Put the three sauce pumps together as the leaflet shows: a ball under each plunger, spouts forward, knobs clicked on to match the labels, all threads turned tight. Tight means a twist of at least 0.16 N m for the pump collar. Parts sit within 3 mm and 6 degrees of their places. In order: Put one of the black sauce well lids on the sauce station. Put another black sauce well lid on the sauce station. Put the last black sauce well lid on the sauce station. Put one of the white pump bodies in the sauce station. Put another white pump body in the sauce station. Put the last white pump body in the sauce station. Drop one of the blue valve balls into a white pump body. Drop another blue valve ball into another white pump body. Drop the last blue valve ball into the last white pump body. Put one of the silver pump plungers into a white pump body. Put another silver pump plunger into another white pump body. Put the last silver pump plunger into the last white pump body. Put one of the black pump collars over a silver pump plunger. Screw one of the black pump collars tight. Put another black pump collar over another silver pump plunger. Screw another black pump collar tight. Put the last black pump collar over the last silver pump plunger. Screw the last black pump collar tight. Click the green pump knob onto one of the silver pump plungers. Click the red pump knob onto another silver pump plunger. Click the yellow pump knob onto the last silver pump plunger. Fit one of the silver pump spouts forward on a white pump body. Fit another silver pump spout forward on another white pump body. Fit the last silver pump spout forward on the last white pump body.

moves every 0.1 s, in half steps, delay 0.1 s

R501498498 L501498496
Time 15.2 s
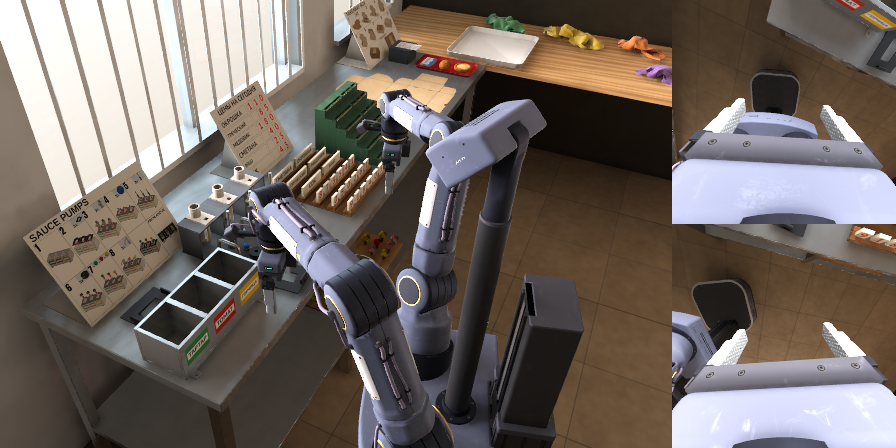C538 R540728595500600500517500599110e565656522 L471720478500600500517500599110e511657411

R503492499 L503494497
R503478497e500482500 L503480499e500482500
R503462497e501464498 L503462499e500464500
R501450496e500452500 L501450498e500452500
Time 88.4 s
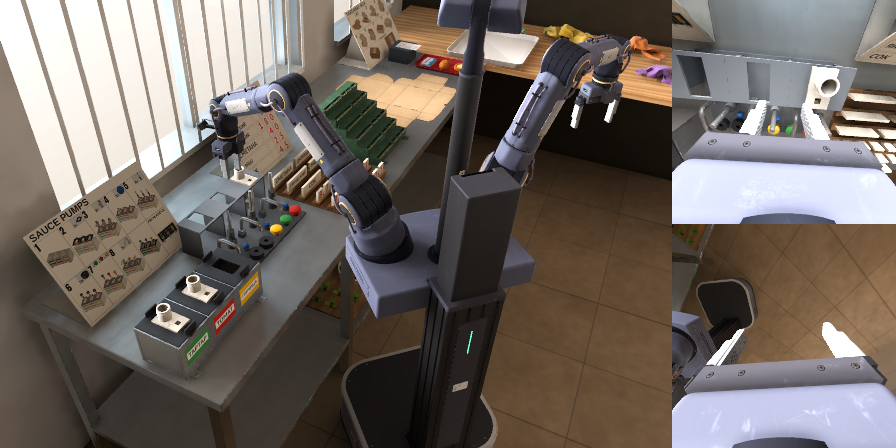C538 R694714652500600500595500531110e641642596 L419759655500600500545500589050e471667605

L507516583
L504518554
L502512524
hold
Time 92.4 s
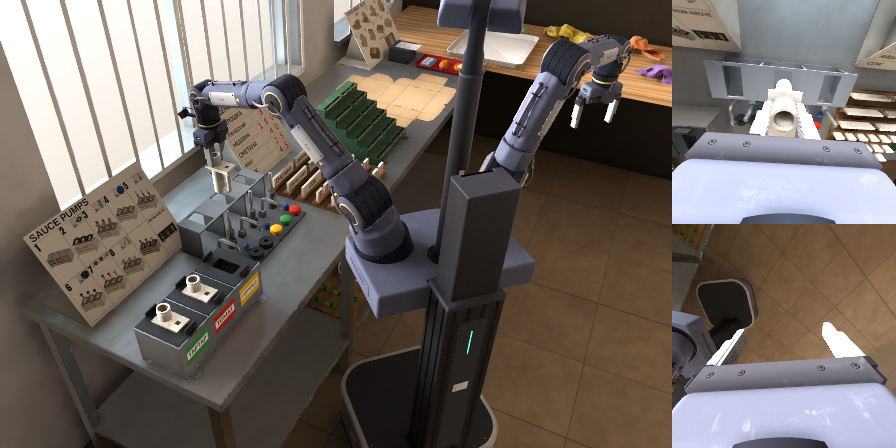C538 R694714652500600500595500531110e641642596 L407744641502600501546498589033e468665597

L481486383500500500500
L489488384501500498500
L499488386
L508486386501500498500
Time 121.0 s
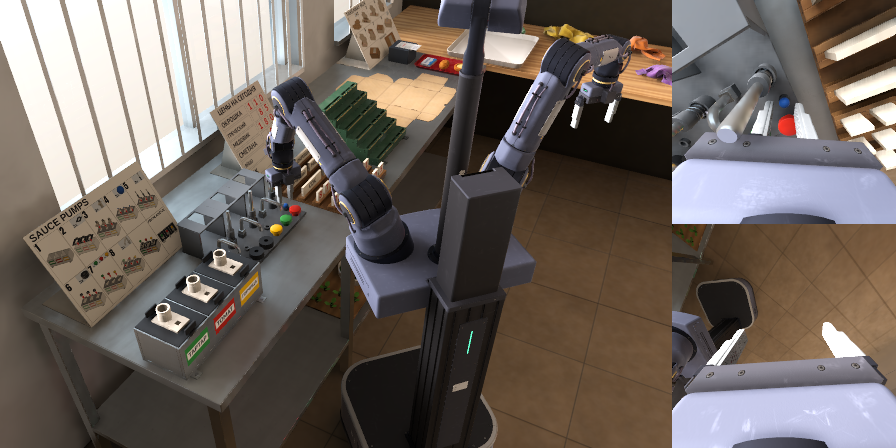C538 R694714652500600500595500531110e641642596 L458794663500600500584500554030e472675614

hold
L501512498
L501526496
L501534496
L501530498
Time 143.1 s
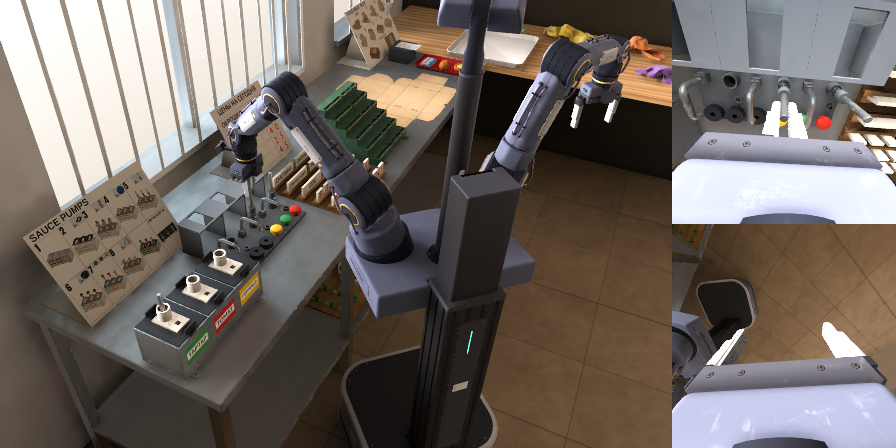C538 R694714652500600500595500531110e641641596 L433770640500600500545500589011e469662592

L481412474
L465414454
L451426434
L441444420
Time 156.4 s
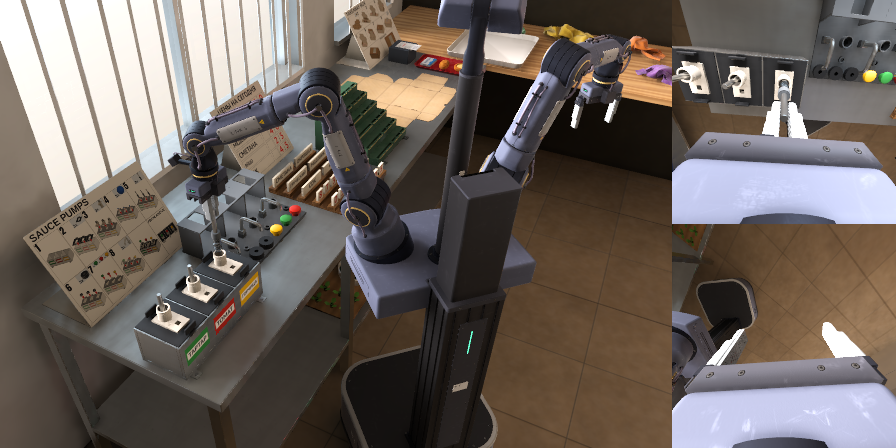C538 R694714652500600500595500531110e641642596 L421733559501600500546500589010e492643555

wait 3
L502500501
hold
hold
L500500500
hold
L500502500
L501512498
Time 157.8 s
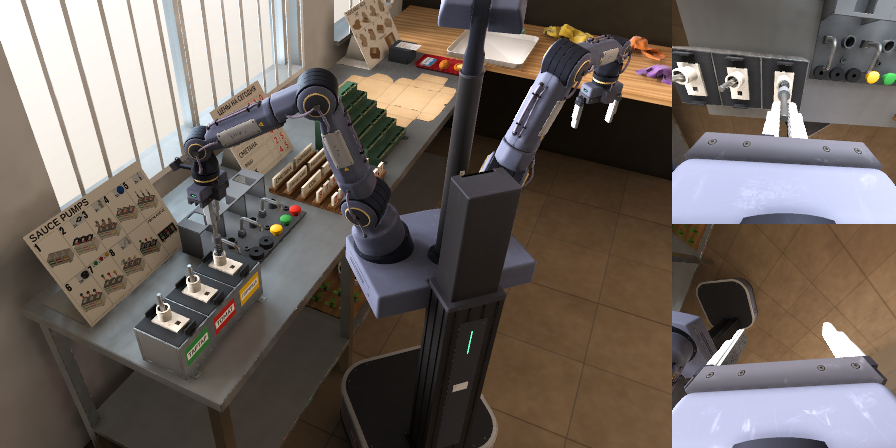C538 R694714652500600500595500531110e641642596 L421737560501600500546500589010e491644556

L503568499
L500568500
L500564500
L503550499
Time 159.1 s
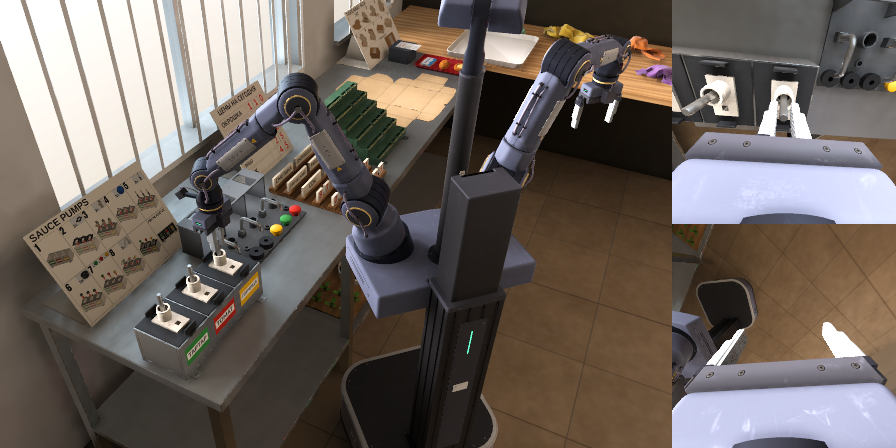C538 R694714652500600500595500531110e641642596 L421758560501600500546500589025e480649561

hold
L501494498
L501474498500498500500
L501450503500492500500
L509432518500482500500
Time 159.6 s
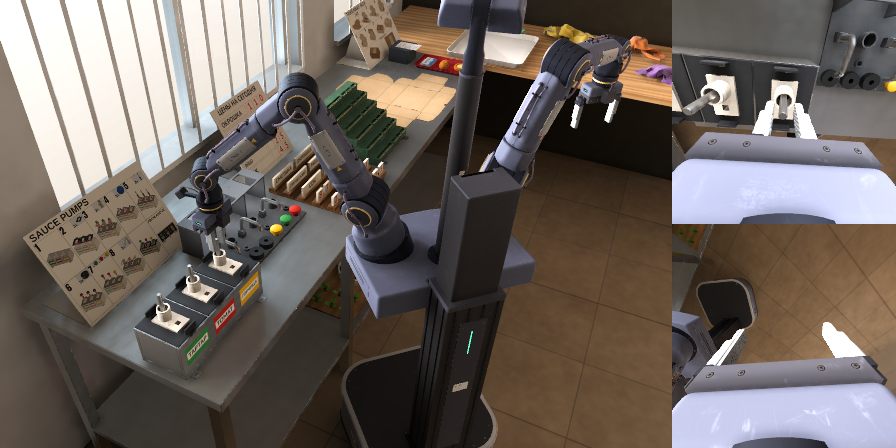C538 R694714652500600500595500531110e641642596 L421757560501600500545500589027e481648561

L514430532500470500500
L518456546500464500500
L520488553500460500529
L523518561500460500500
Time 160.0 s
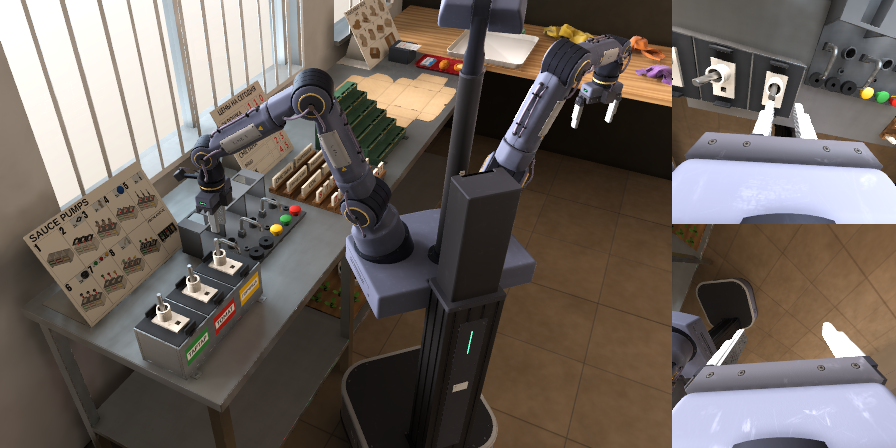C538 R694714652500600500595500531110e641642596 L424744565501600500528500596027e489644558

L526534566500458500500
L528548567500458500500
L524556559500460500500
L522570552500462500500
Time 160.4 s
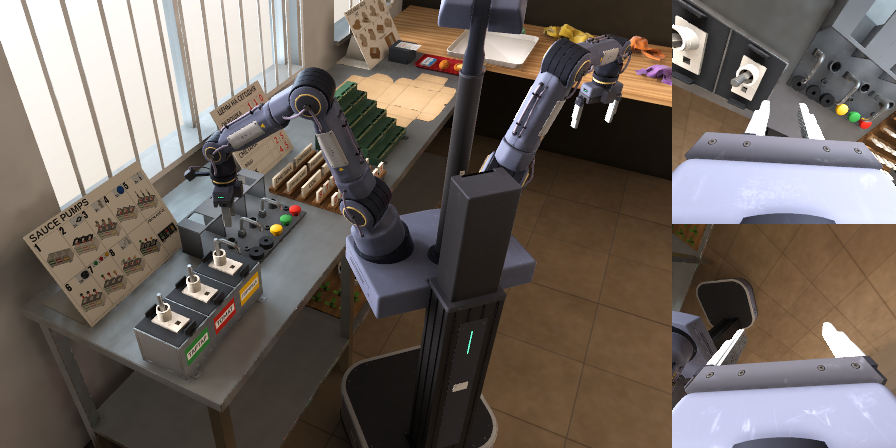C538 R694714652500600500595500531110e641642596 L429750579500600500499500600048e488645559

L518584544502464501500e453522532
L513596530502472501500
L507606517500478500500
L504612508500488500500
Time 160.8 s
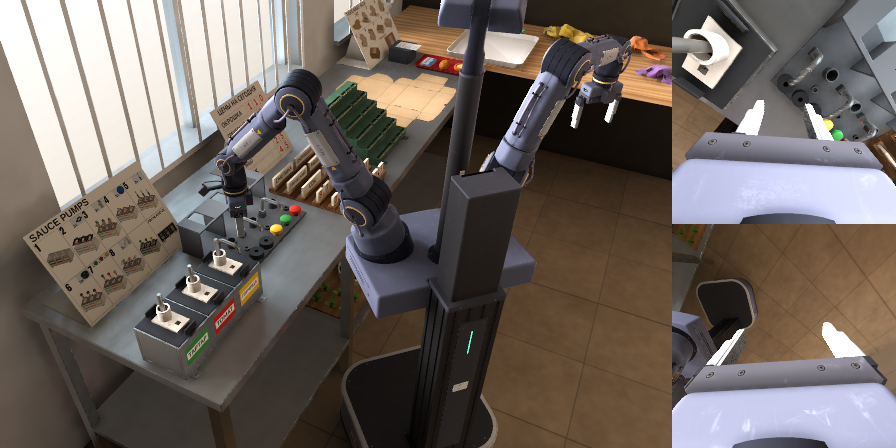C538 R694714652500600500595500531110e641641596 L432767588500600500475500597056e478649566

L501612503
L501592498
L501566498
L501534498
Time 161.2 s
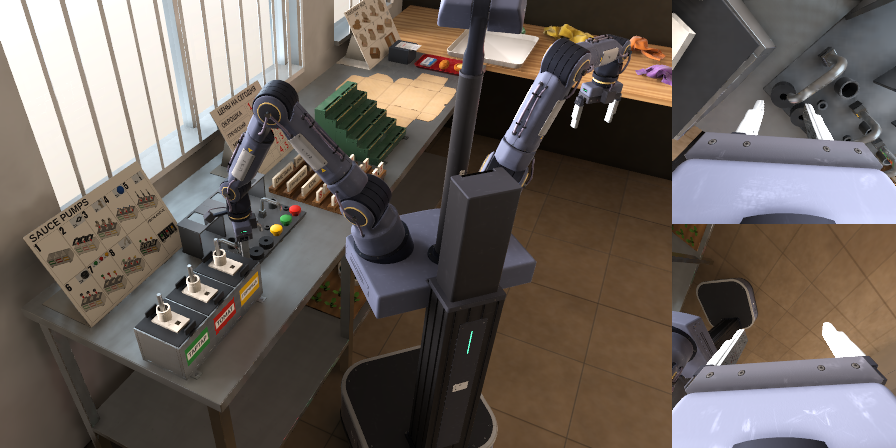C538 R694714652500600500595500531110e641641596 L433791589501600500470501595056e462663577

hold
hold
hold
hold
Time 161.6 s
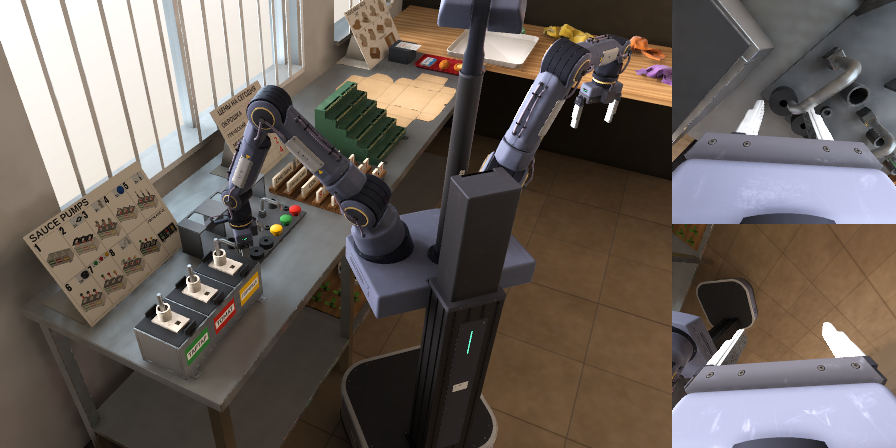C538 R694714652500600500595500531110e641641596 L433794589500600500470500595056e461664577

hold
L501498498
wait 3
L503514499
L503528497
L503536499
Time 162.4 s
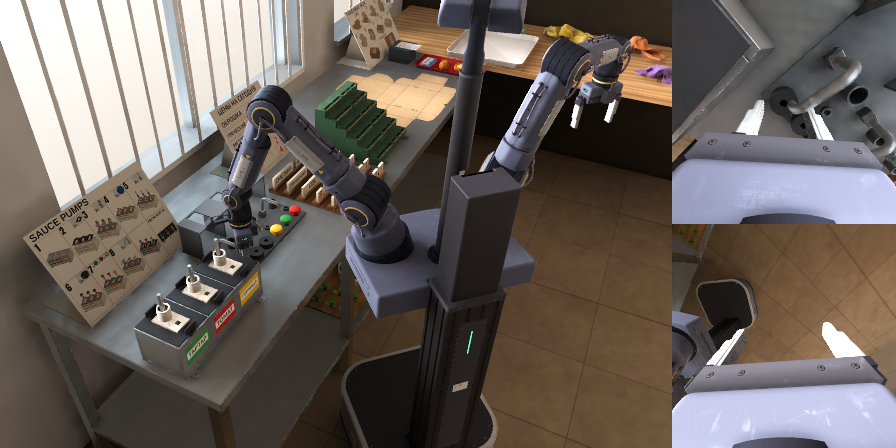C538 R694714652500600500595500531110e641641596 L433795589500600500470500595056e461664577

L501534498
L501522498
hold
hold
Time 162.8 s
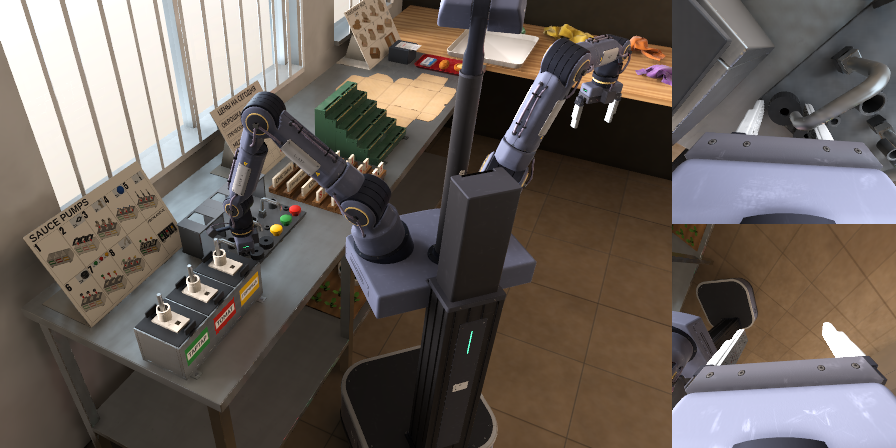C538 R694714652500600500595500531110e641641596 L433802589501600500470500595056e457669579

L500498500500500500475
hold
hold
hold
hold
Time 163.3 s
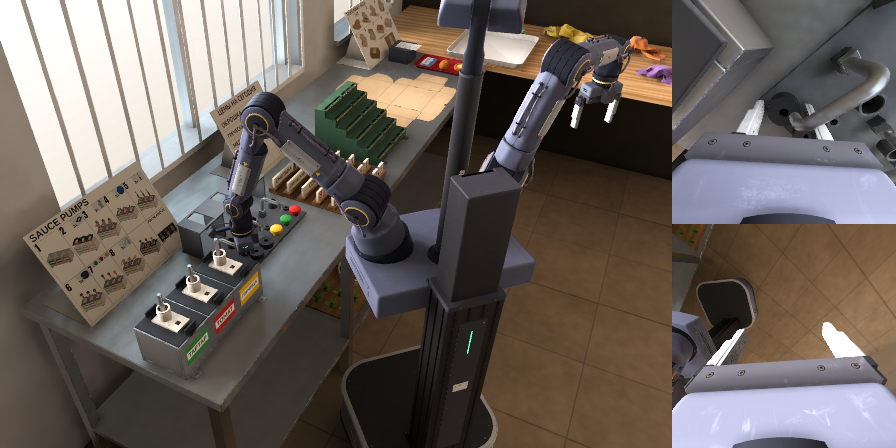C538 R694714652500600500595500531110e641641596 L433801589500600500470500595056e457669579

hold
hold
hold
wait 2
L508484494
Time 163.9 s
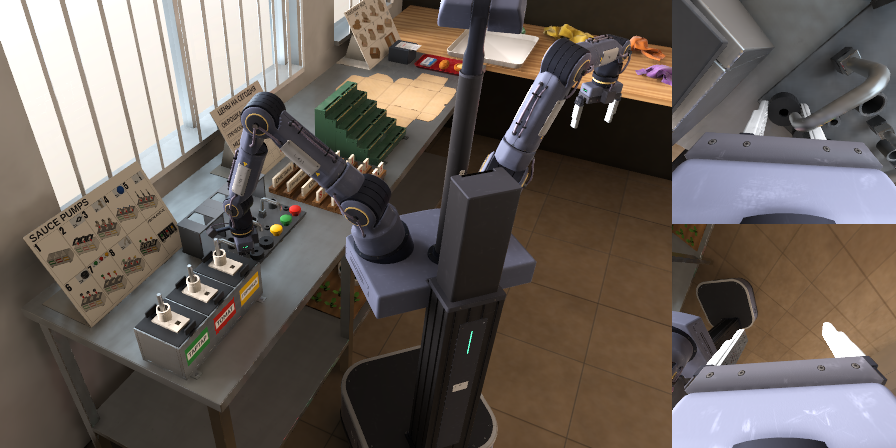C538 R694714652500600500595500531110e641641596 L433801589500600500470500595044e457669579

L516470491
L525460488
L531454485
L521434488500498500500
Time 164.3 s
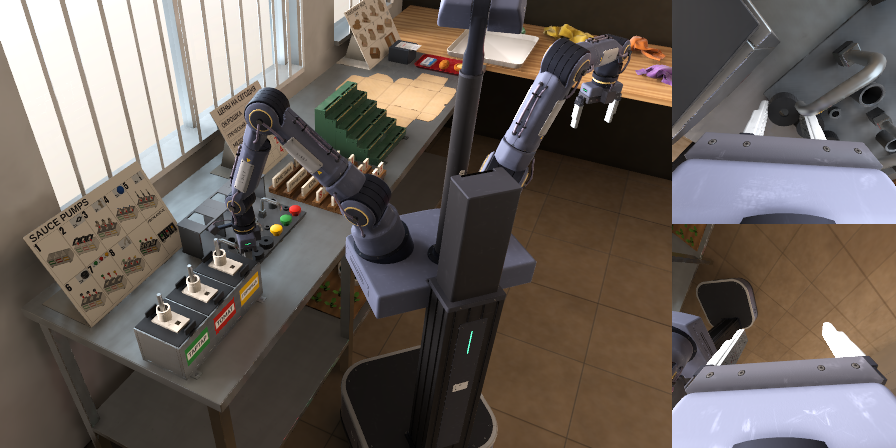C538 R694714652500600500595500531110e641641596 L436797587500600500470500595044e461664577

L508410490500494500500
L501396479500486500500
L499396466500478500500
L498414451500470500500
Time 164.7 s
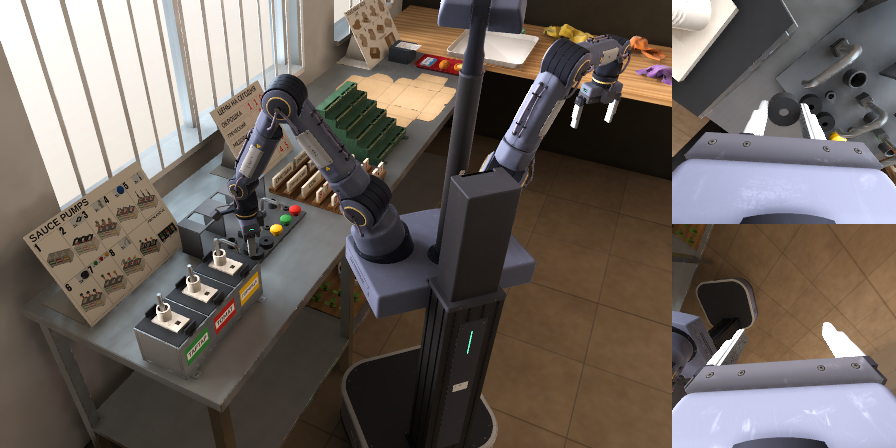C538 R694714652500600500595500531110e641641596 L438780585500600500466500594044e473653571

L498438444501464498500
L499456436501460498500
L496464431500460500500
L497472423498460499500
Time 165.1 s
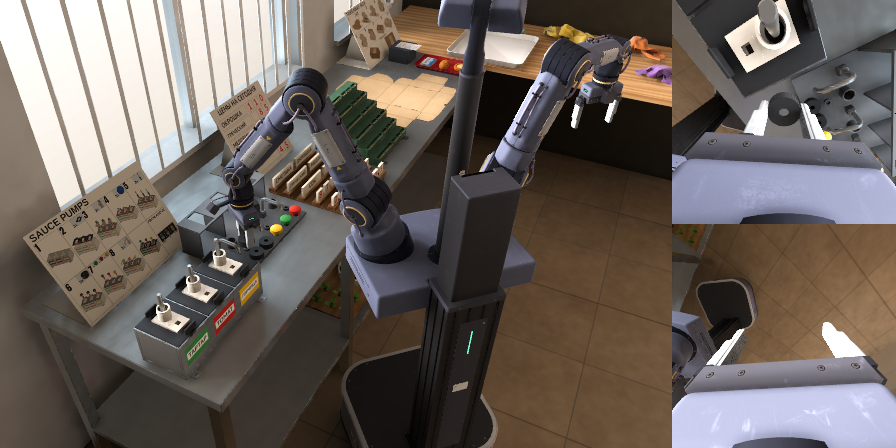C538 R694714652500600500595500531110e641641596 L438766574500600501444500583044e485646561

L495474418498460499500
L491476416500460500500
L485476414500460500500
L481478415500458500500
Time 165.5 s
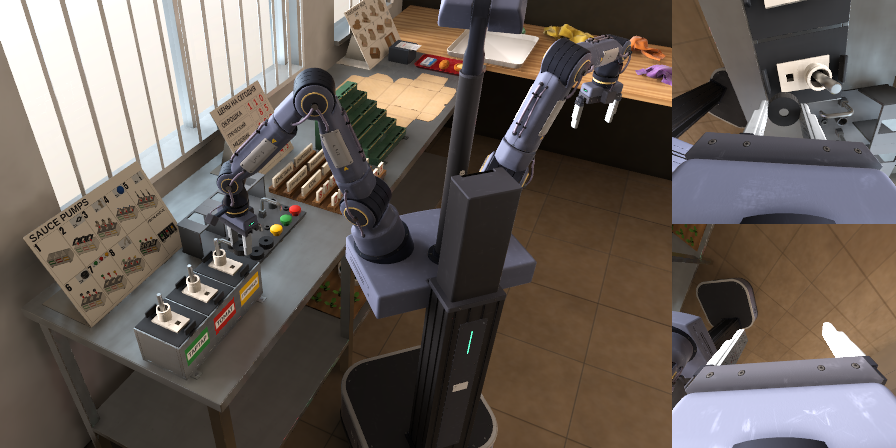C538 R694714652500600500595500531110e641641596 L437760558500600500423500564044e490644557

L475478419498460499500
L469478424498460499500
L462478426500460500500
L456478430500460500500
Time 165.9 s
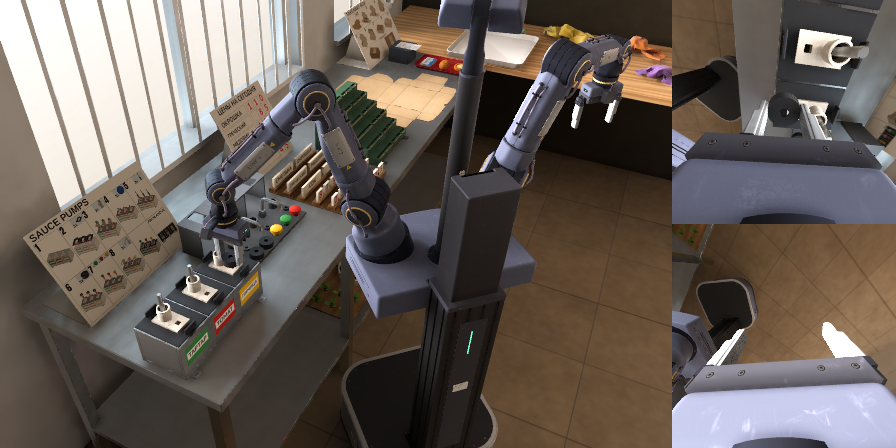C538 R694714652500600500595500531110e641641596 L432755541501600500408500539044e488645558

L453478435500460500500
L448478437500458500500
L442478440499458502500e449530499
L439478443499460502500
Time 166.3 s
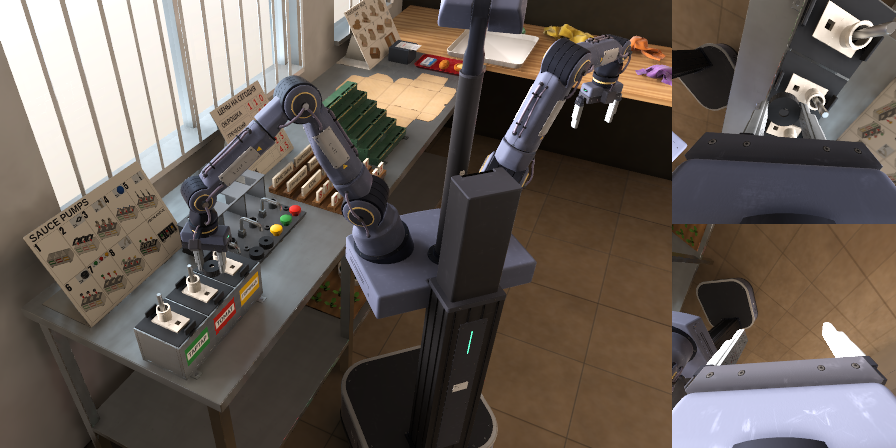C538 R694714652500600500595500531110e641641596 L422751528501600501401501510044e478649560

L433476443500460500500
L432478447500460500500
L431480449500460500500
L439488456499460502500
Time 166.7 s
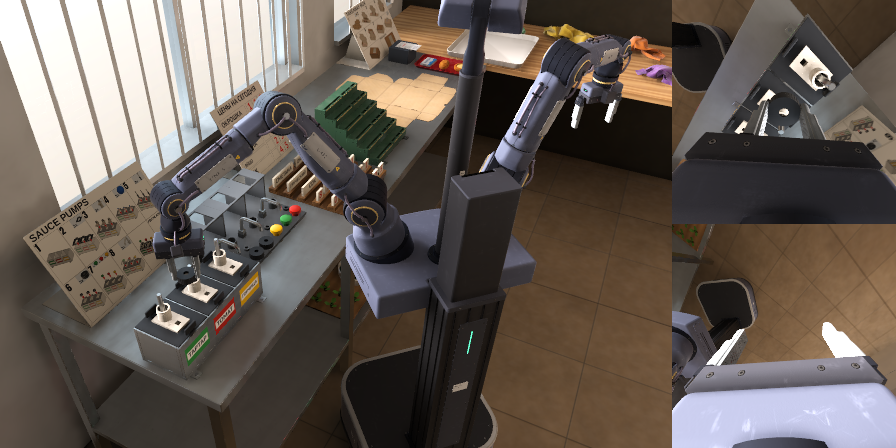C538 R694714652500600500595500531110e641641596 L408746516501600501402501482044e466658559

L446496460499462502500
L457512470499470502500
L470524477500480500500
L485520488
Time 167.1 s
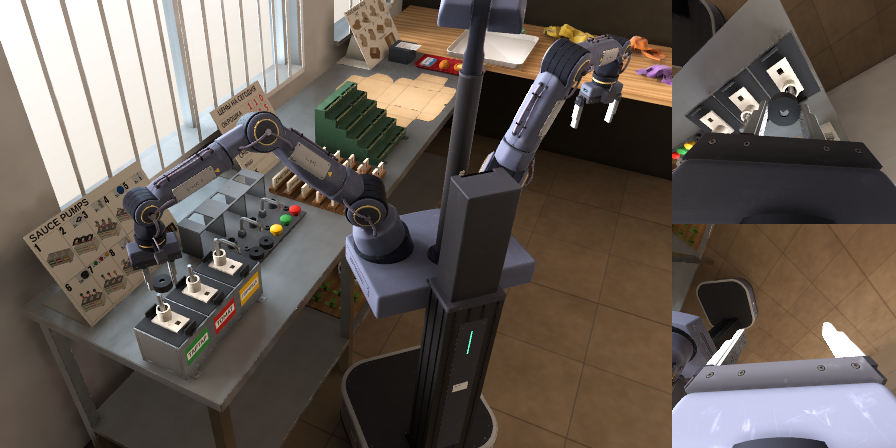C538 R694714652500600500595500531110e641641596 L397746508500600501410501457044e456669555

hold
hold
hold
hold
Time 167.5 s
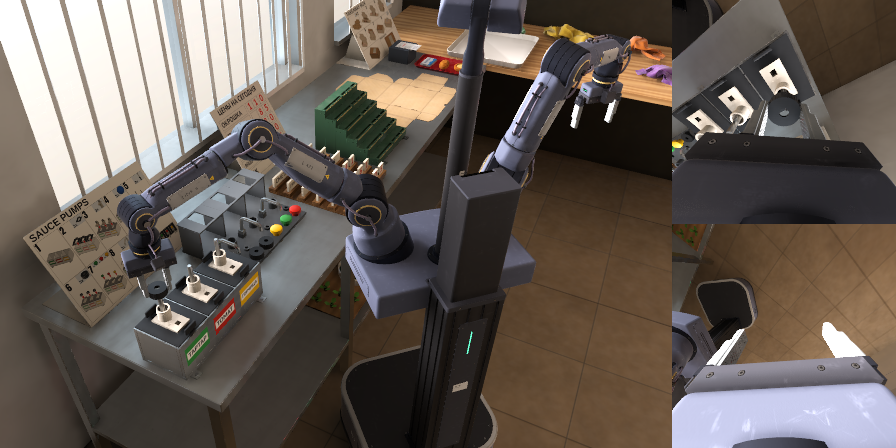C538 R694714652500600500595500531110e641641596 L395748507500600501411501454044e454672554

hold
L500514500
L499530502
L499538502
L501534503
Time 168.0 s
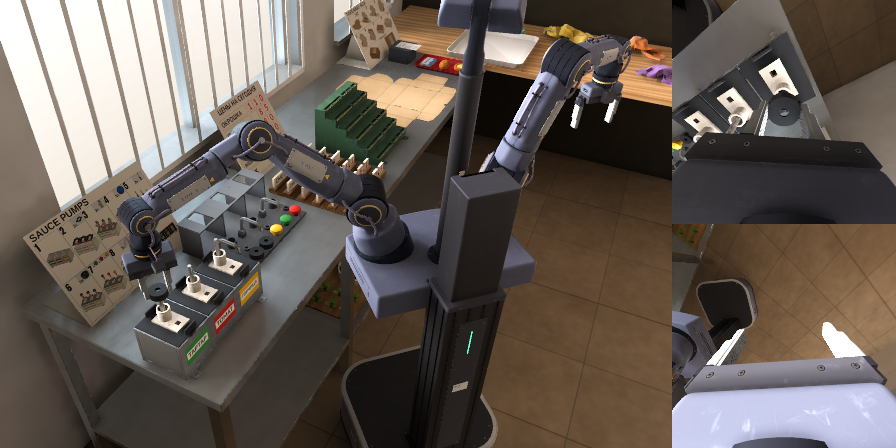C538 R694714652500600500595500531110e641641596 L395752507500600501411501454044e453673554

L501540503
L502546505
L501542503
L501528503499506502500
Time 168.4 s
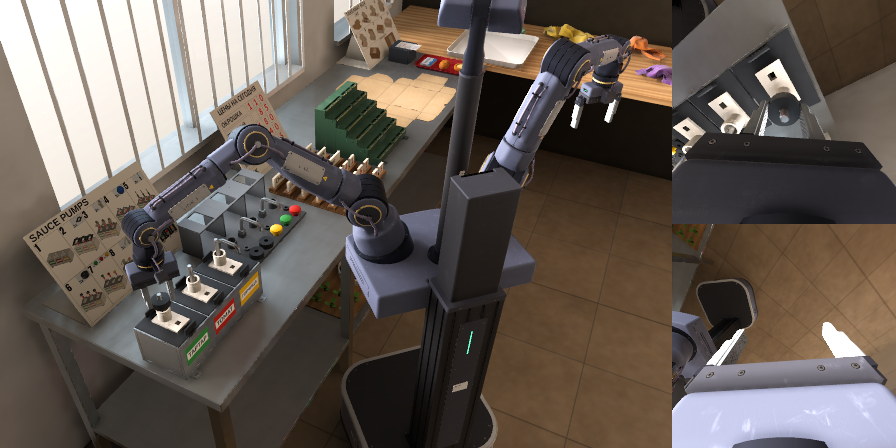C538 R694714652500600500595500531110e641641596 L395760508501600501411501454044e451676554

L502516501499544502500
L502504501500586500500
L502504501500612500500
L503504499500618500500
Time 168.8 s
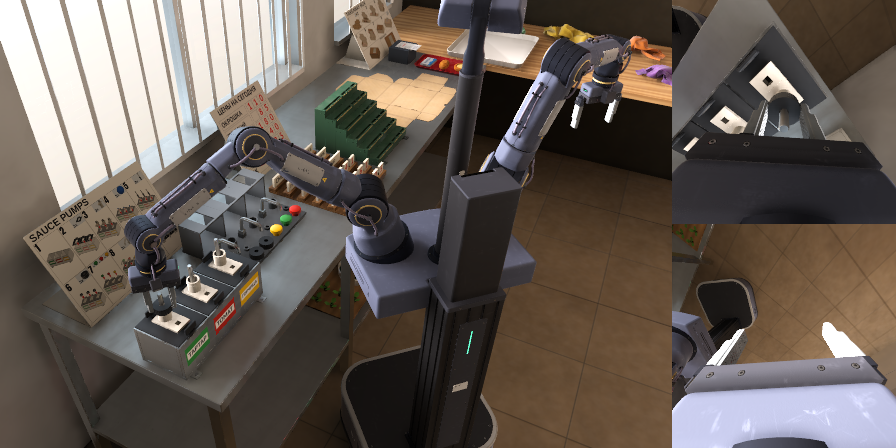C538 R694714652500600500595500531110e641641596 L395764508500600500402500481044e451676553

L503504499500618500500
L503504499500616500500
L503504499500616500500
L503504499500616500500
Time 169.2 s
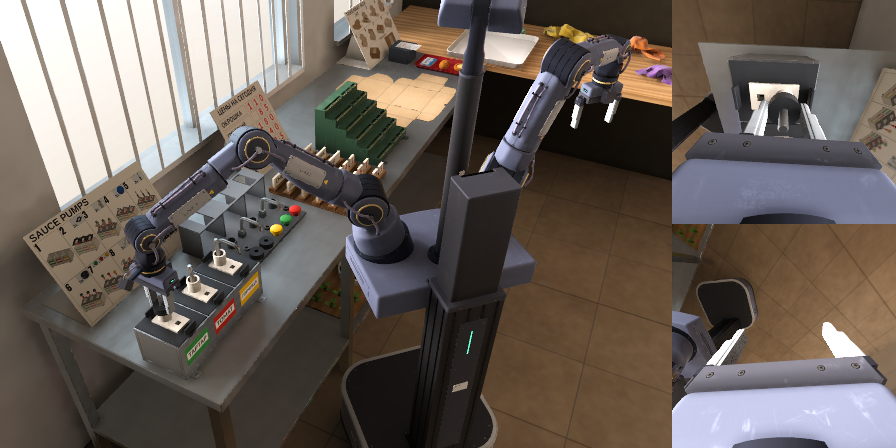C538 R694714652500600500595500531110e641641596 L395764508500600500419500558044e453674550

L503504499500616500500
L503504499500616500500
L503504499500616500500
L503504499500616500500
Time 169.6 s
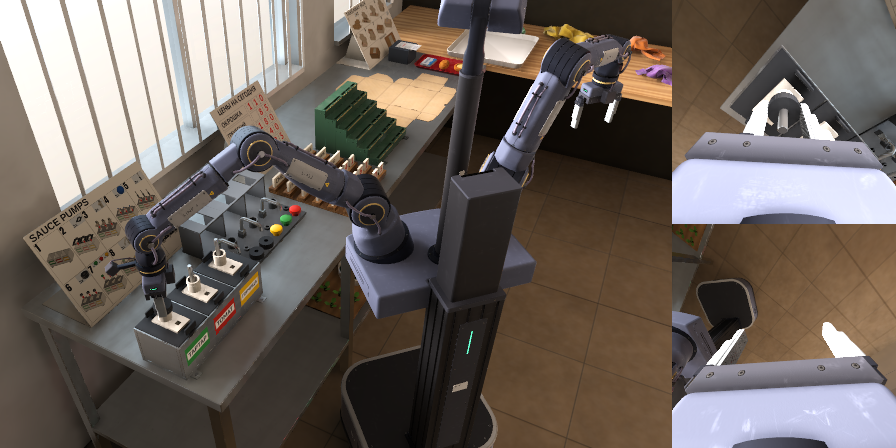C538 R694714652500600500595500531110e641641596 L395764508500600500487500599044e455673546

L503504499500616500500
L503504499500618500500
L503504499500616500500
L503504499500618500500
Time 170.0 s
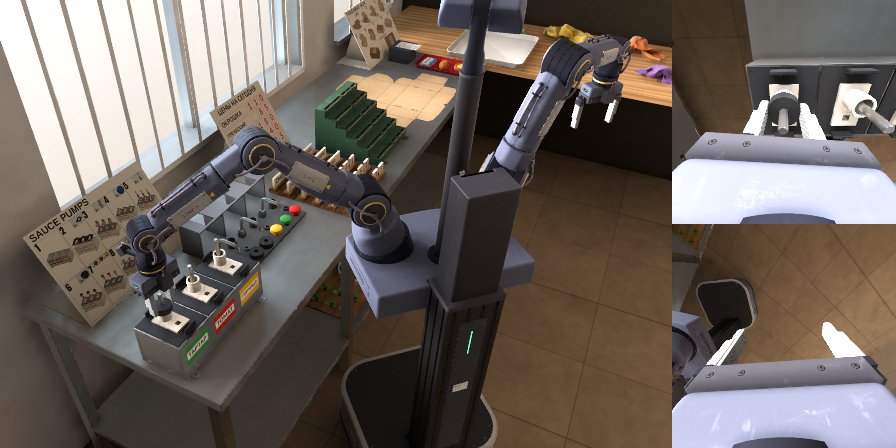C538 R694714652500600500595500531110e641641596 L395764508500600500572500570044e457672542

L503504499500614500500
L501504498500616500500
L501504498500616500500
L501504498500608500511
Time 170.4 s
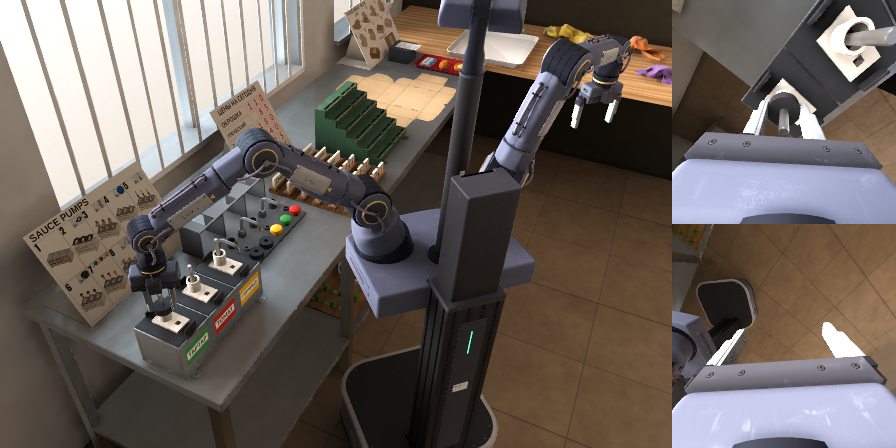C538 R694714652500600500595500531110e641641596 L395764508500600500600500497044e459671538

L501504498500572500500
L501504498500530500500
L501504498500506500500
hold
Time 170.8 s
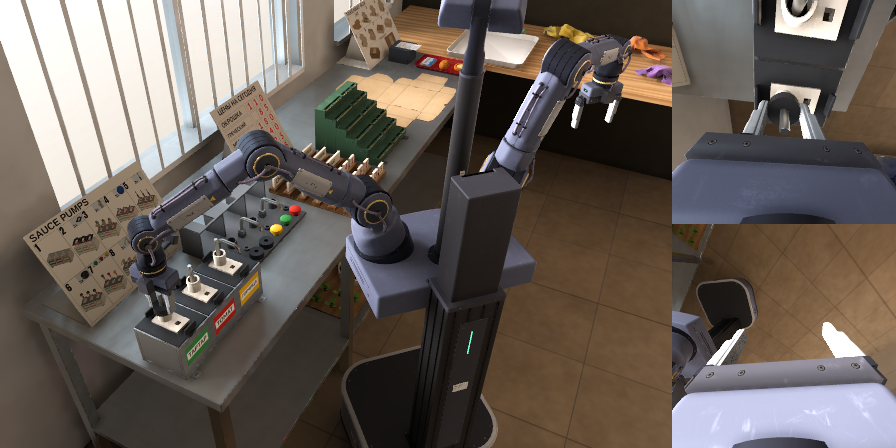C538 R694714652500600500595500531110e641641596 L395765508500600500590500456055e459672536

L502496501
L502496501
hold
hold
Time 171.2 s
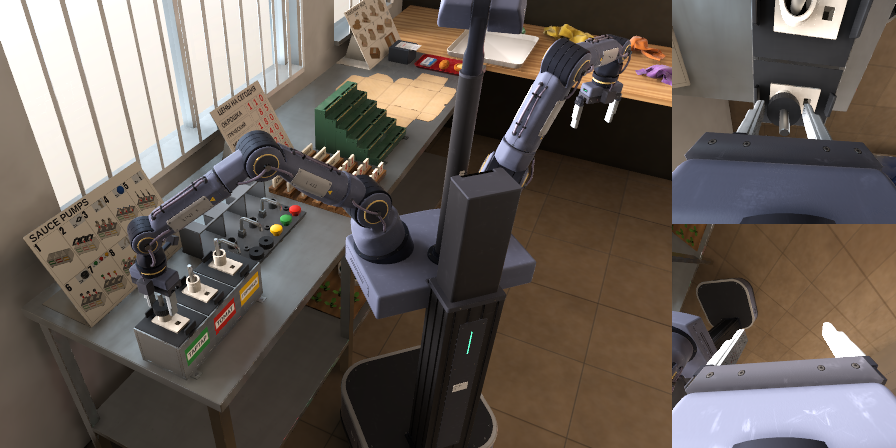C538 R694714652500600500595500531110e641641596 L395765508500600500590500456055e459672536

L502500501500456500500
L502500501500410500500
L500498500500386500500
L500498500500386500500
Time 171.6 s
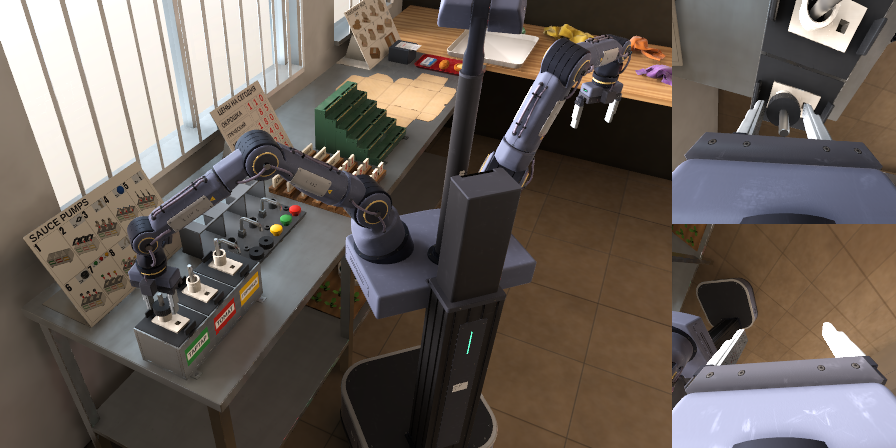C538 R694714652500600500595500531110e641641596 L395765508500600500599500484055e459672538

L502498501500386500500
L502500501500386500500
L502498501500386500500
L502500501500384500500
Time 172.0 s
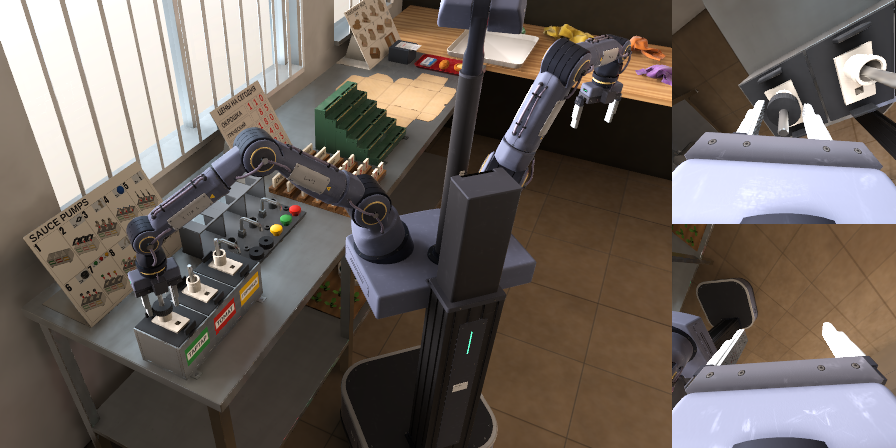C538 R694714652500600500595500531110e641641596 L395765508500600500573500568055e456672543

L503498499500386500500
L502500501500386500500
L500498500500386500500
L500500500500384500500
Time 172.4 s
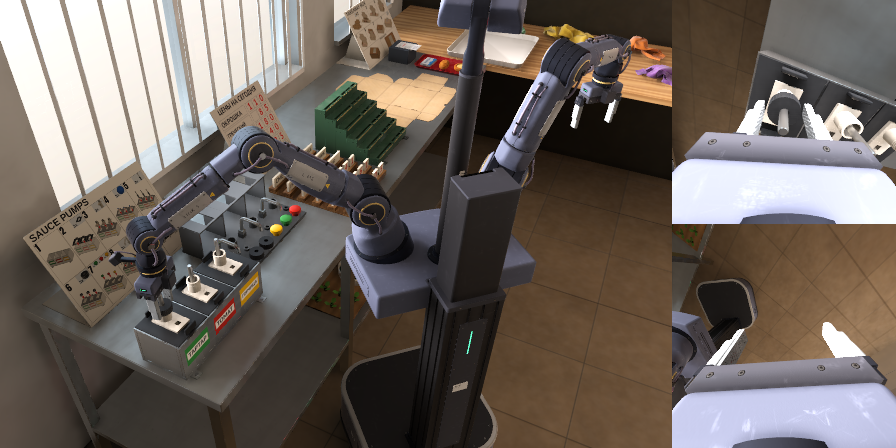C538 R694714652500600500595500531110e641641596 L395765508500600500512500599055e455673545

L500498500500384500500
L502498501500386500500
L503498499500386500500
L502500501500388500500
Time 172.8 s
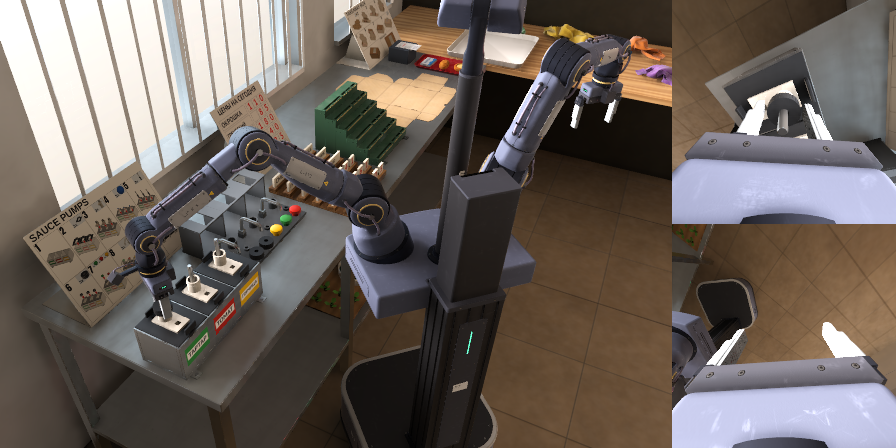C538 R694714652500600500595500531110e641641596 L395765508500600500435500576055e453674549

L500500500500388500500
L500498500500384500500
L500498500500386500500
L502498501500386500500
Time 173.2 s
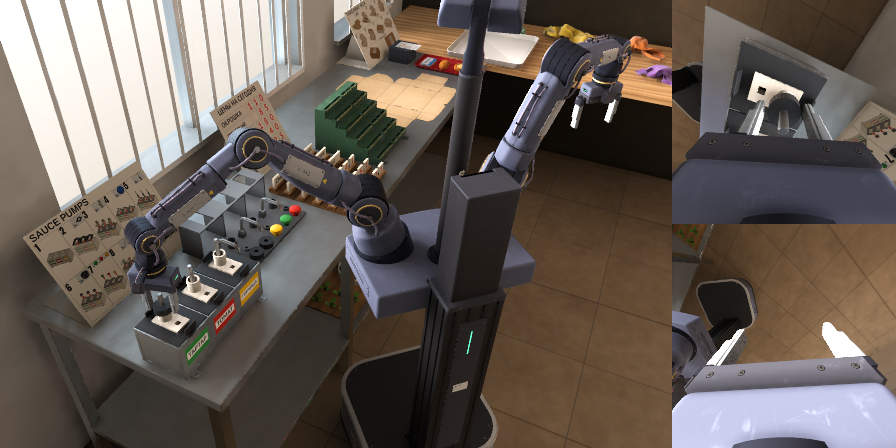C538 R694714652500600500595500531110e641641596 L395765508501600500400501507055e451676552

L502500501500386500500
L503498499499386502500
L502500501499388502500
L502498501500388500500
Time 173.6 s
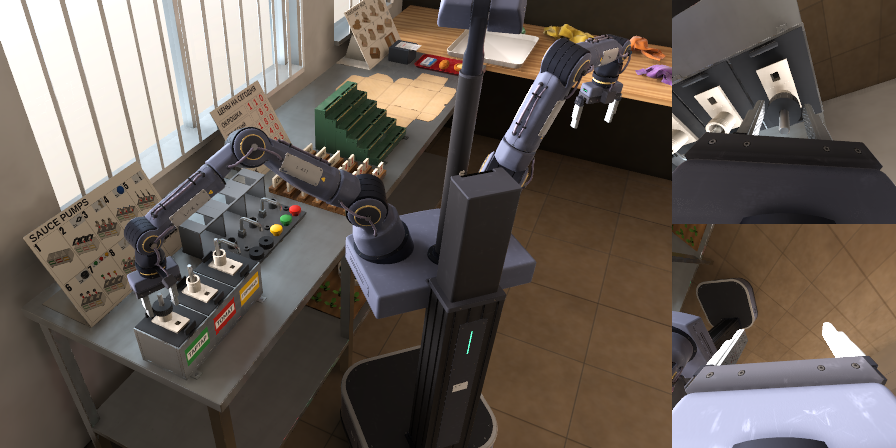C538 R694714652500600500595500531110e641641596 L395765508500600501427500432055e449678556

L500500500500384500500
L501498498500394500500
L502498501500430500500
hold
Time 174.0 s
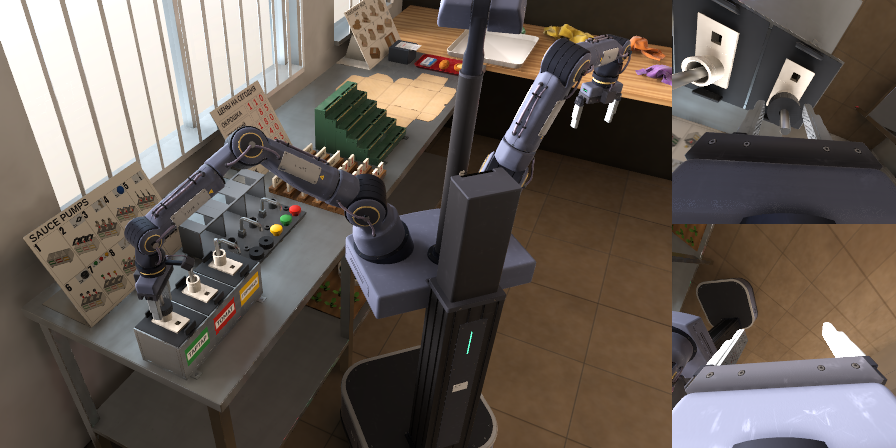C538 R694714652500600500595500531110e641641596 L395765508500600500503500400055e448680560

L500500500
L501500498500500500477
hold
hold
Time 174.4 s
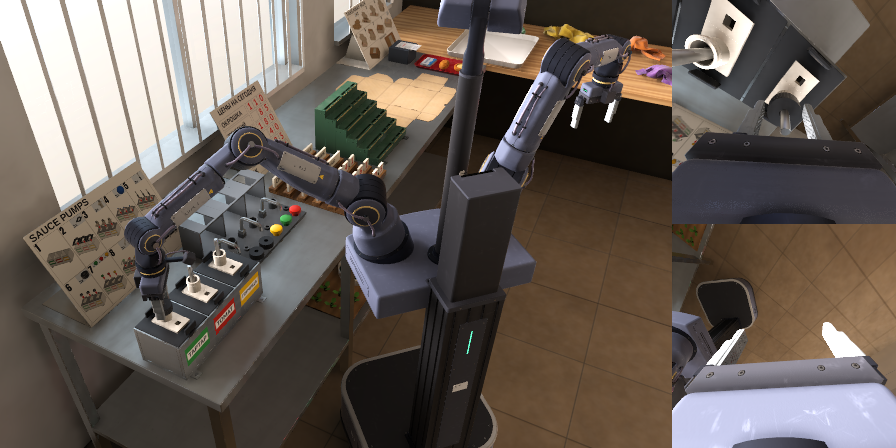C538 R694714652500600500595500531110e641641596 L395765508500600500509500400055e447681560

hold
hold
hold
L502498501500546500500
L502498501500590500500
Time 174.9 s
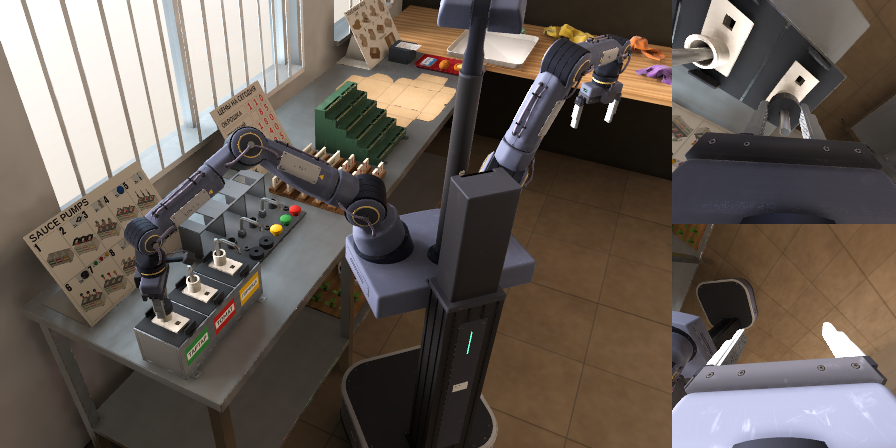C538 R694714652500600500595500531110e641641596 L395765508500600500509500400044e447681560

L502498501500614500500
L503498499500612500500
L502498501500614500500
L501498498500614500500
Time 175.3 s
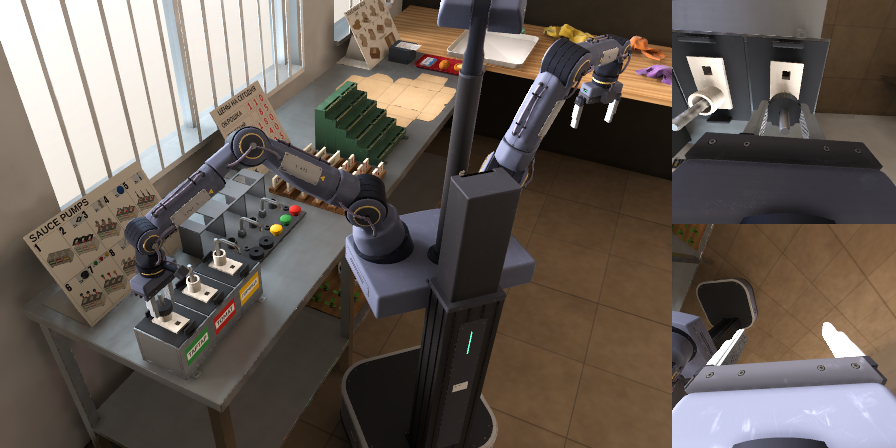C538 R694714652500600500595500531110e641641596 L395765508500600500442500418044e449678557

L500498500500612500500
L501498498500614500500
L502498501500616500500
L502498501500614500500
